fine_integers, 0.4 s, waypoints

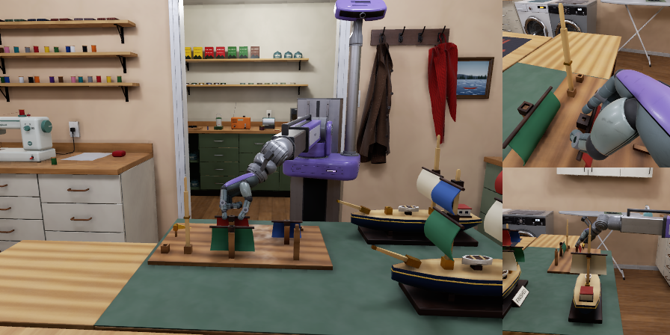R 869 -65 90, 59 17 -79, 29 -96 0, 12, tips 15 26 122, 15 69 123, 6 36 87, -9 31 78, -18 32 70. Base. Camera 1688 287 406, -92 -33 -20, -34 94 0
86855,-6460,9024,-28559,-4226,-9871,1197,1513,2573,12198,1481,6913,12270,608,3627,8684,-893,3130,7831,-1832,3187,7034,0,0,0

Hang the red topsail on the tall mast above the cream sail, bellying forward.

86953,-6397,8909,-28553,-4225,-9872,475,1514,3286,12198,1531,6463,12270,616,3671,8648,-819,3150,7742,-1791,3201,7087,-4,-1,0
